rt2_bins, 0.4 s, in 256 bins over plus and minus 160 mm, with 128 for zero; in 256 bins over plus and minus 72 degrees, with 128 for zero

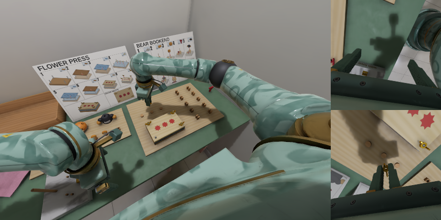R 514 -133 928, 2 -1 -100, -77 63 -2, 12. L 287 101 945, 0 -1 -100, -100 -10 0, 110. Base. Camera 138 -35 1352, 54 -28 -79, -46 -89 0

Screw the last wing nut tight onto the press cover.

0 58 148 131 128 128 162 255 128 128 128 128 128 128 0 128 128 128
